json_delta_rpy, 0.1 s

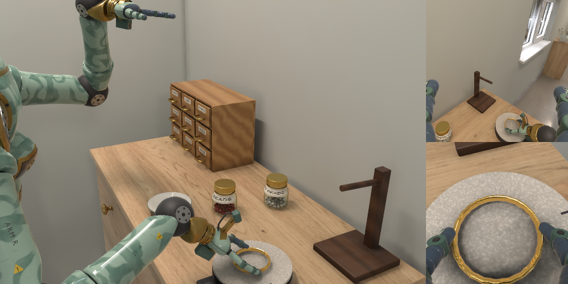R 445 -279 48, 76 -21 -61, -26 -96 0, 63, tips 0 -37 97, 0 36 97. L 385 -4 461, 58 -81 -12, -81 -59 4, 83, tips 0 50 96, 0 -49 97. Camera 107 -806 520, 42 83 -36, 89 -45 0

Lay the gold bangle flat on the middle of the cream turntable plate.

{"right": {"grip": 0.58}}
